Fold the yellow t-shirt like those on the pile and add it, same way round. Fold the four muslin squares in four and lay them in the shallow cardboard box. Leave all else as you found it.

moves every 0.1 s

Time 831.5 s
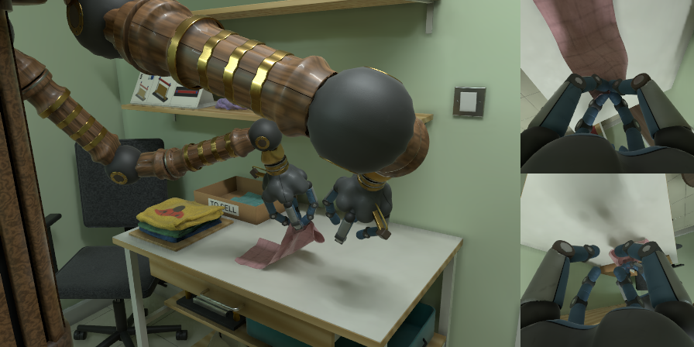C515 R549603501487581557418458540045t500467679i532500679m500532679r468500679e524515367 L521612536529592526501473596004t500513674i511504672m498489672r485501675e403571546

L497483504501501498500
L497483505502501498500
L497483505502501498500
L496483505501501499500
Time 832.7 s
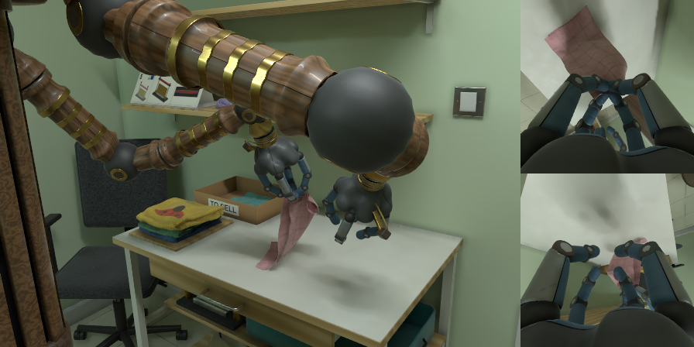C515 R549603501487581557418458540045t500467679i532500679m500532679r468500679e524515367 L518594542536589529503468595004t500513674i511504672m498489672r485501675e400570551

hold
hold
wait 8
R499499502501499500500 L499499500499501498500
R499499505503498501500 L499499500497501497500
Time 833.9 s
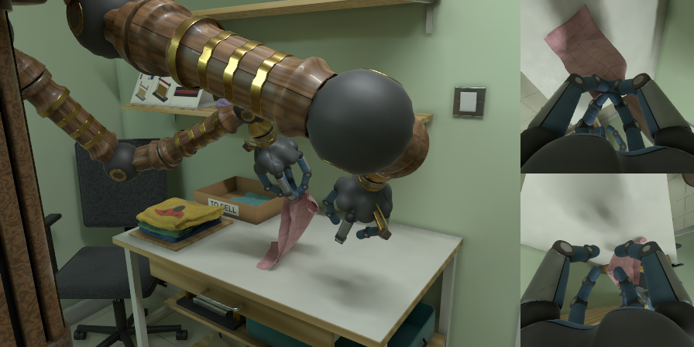C515 R549603502486580558418458539045t500467679i532500679m500532679r468500679e524515367 L519594542538588528503469595004t500513674i511504672m498489672r485501675e400570551

R499500508504497502500e500510505 L498499501494501497500
R500500510505496502500e500512506 L498499501493501496500
R500500511506496502500e499516507 L498499501492501495500
R500500510506496502500e498518507 L498499500492501495500
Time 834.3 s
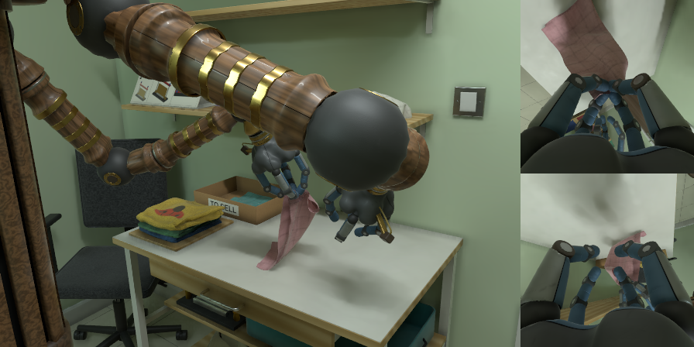C515 R549603506480575563418452530045t500467679i532500679m500532679r468500679e523521369 L519594542544588517503479598004t500513674i511504672m498489672r485501675e395573551

R500500510506495502500e498519509 L498499500492501495500
R499500510506495502500e498519510 L498500500492501495500
R499500511506496502500e498519511 L498499502492501495500
R500501511506496502500e498519511 L497500501492501495500
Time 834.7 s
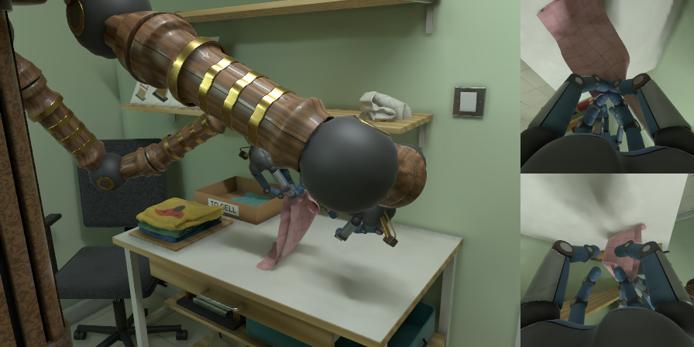C515 R549603511472568568418447520045t500467679i532500679m500532679r468500679e522528373 L519594542551586506503491600004t500513674i511504672m498489672r485501675e389577550

R500501511506496501500e498519512 L498499501492501495500
R500500511506496501500e499518513 L498500500492501495500
R499500510506495502500e499517514 L498499501493501495500t500486491
R500500510506495502500t500499500i501500500m500501500r499500500e500517516 L498499501493501495500
